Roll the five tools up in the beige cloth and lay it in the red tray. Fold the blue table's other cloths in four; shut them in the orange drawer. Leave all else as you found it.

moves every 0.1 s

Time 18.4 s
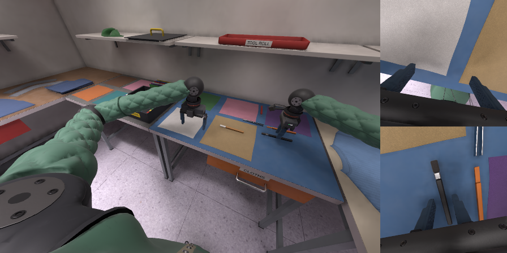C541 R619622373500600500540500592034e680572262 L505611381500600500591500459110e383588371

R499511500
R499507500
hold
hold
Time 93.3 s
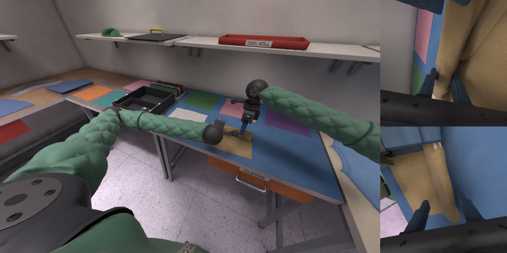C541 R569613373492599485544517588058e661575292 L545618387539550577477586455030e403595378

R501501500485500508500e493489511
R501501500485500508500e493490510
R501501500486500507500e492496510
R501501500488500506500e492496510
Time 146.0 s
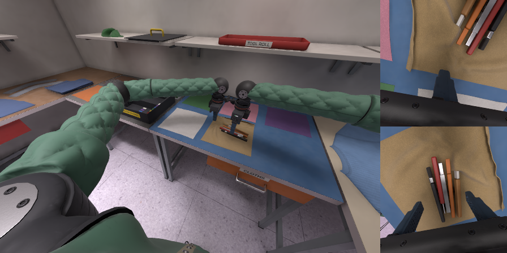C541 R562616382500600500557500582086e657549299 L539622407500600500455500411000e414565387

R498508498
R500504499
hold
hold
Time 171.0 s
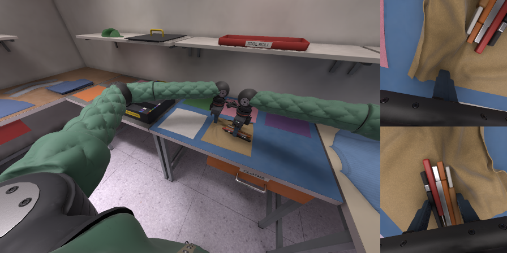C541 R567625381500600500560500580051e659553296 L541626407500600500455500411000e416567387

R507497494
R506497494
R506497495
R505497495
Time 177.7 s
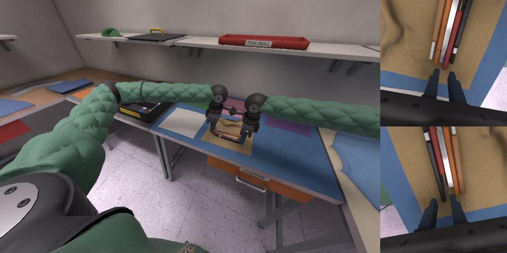C541 R567620362500600500544500590026e667550287 L532620382500600500457500410018e406565385

hold
R500499499500500500497
hold
hold
R500500499 L500500498
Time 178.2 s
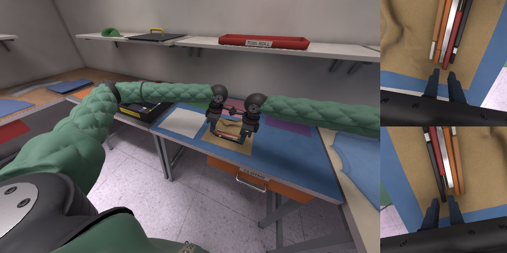C541 R567621362500600500544500590019e667550287 L532620382500600500457500410018e406565385

R500502499 L500503498
R500505499 L500505499
R501506498 L500506499e502503500
R501506498 L500506498e503503500
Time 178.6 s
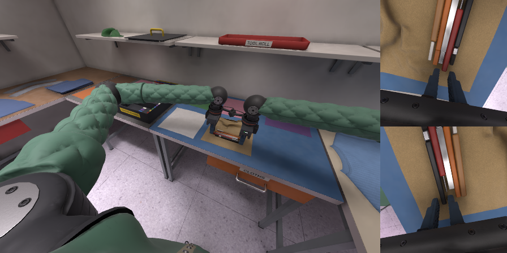C541 R567624362500600499544500590019e667552287 L532623382500600500457500410018e406566385

R501504499 L500505498e504502501
R500504499 L500504498e504504501
R500501499 L500501500e503506500
R500499499 Le502505500
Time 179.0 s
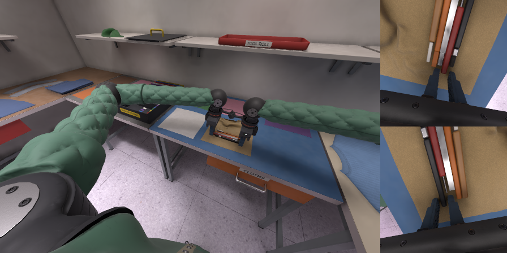C541 R567626362500600500544500590019e667553287 L531625382500600500457500410018e406567384

hold
L501499498
hold
hold
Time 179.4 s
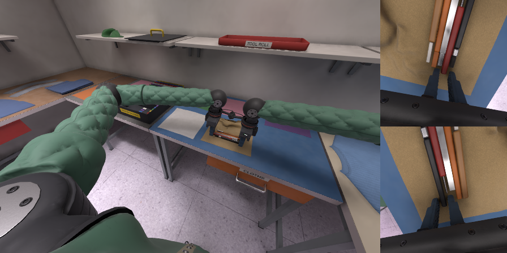C541 R567626362500600500544500590019e667553287 L532626381500600500457500410018e406567385

hold
R500499499500500500481 L500498499500500500482
hold
hold
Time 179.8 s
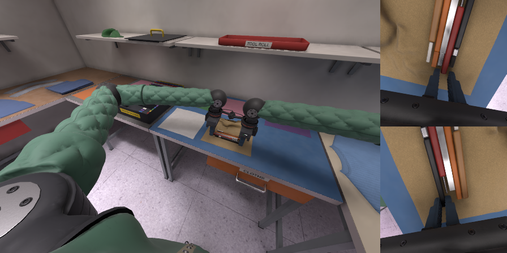C541 R567626362500600500544500590009e667553287 L532626382500600500457500410011e406567385

hold
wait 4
L500497499
L500494499
R500496499 L500491499
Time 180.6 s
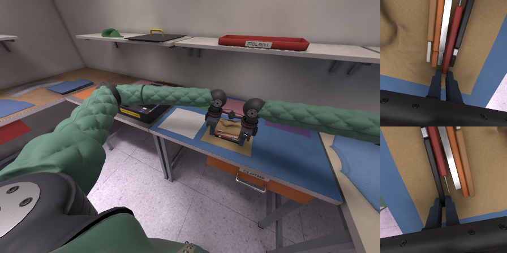C541 R567626362500600500544500590009e667553287 L532625382500600500457500410010e406567385

R501494499 L501489499
R501492499 L501490500
R500491499 L502492502
R500491500 L504495504
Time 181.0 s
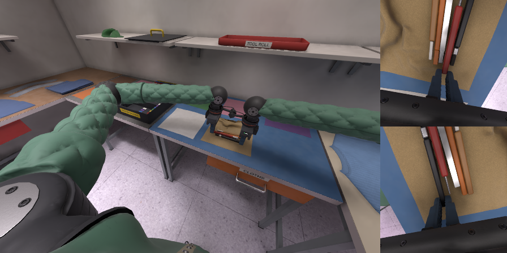C541 R567623362500600500544500590009e667552287 L532621382500600500457500410010e406565385

R501492502 L505497506
R502495504 L506498506
R503497506 L505499506
R503498506 L504501504
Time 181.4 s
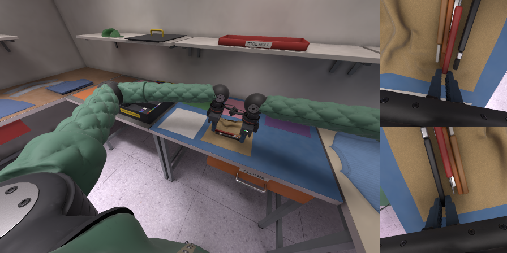C541 R568622364500600500544500590009e666551287 L534621385500600500457500410010e408565385

R503499506 L502503502
R503501505 L501503500
R502502503 L500502499
R501502500
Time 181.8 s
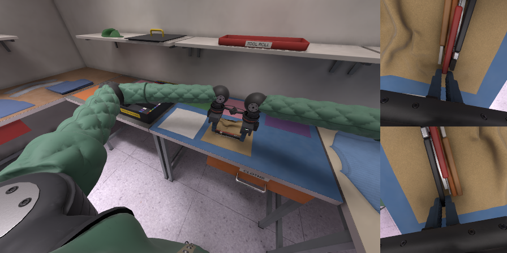C541 R569622366500600499544500590009e666551288 L535623386500600500457500410010e409566385

R500502499501500500500
hold
hold
hold
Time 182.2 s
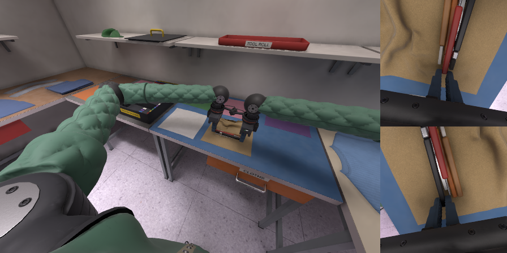C541 R569623366500600500544500590009e666552288 L535623386500600500457500410010e409566385

R500499499500500500510 L500499499500500500510
R500499499500500500507 L500499499500500500507
hold
hold
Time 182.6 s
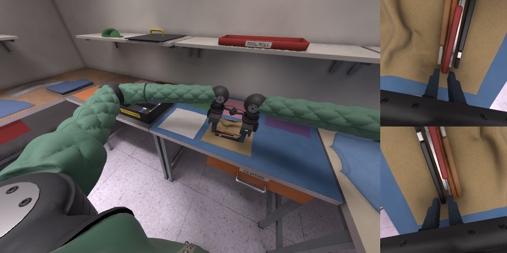C541 R569623366500600500544500590016e666552288 L534623386500600500457500410017e409566385

L501498499
hold
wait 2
R501492499 L499492499
R502486498500500500503 L498486499e501493501
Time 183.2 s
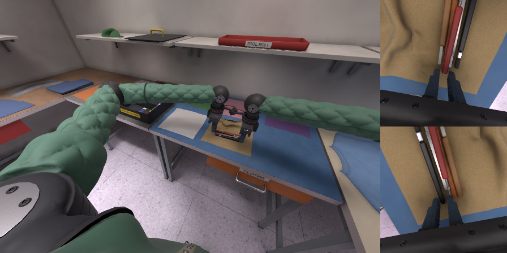C541 R569623366500600500544500590016e666552288 L534622386500600500457500410017e409566385

R502483493 L495483496501500500500
R502484487501500500500 L491484491501500500503
R503490481502500499500 L486490486502500499500
R502496476502500499500e507498489 L482496482502500499500
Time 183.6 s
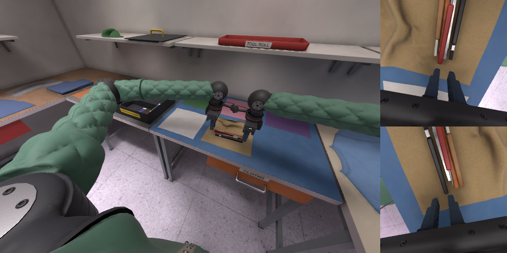C541 R570617362501600502544498590019e668549284 L531617383501600502457502410020e404563384

R502500473502500499500 L480499480502500499500e484501494
R502500473502500499500 L481499480502500499500
R503500473502500499500 L481498480502500499500
R503503473502500499500 L482503480502500499500
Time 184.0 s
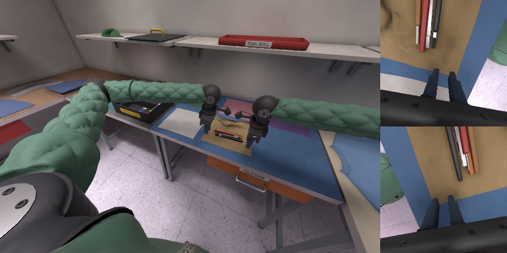C541 R571617351502600505544495590019e673547278 L522616375502600505457505410020e396562382

R502505480 L486505486
R501509487 L491509490501500500500
R500511494 L496510495
R500509498 L499509497
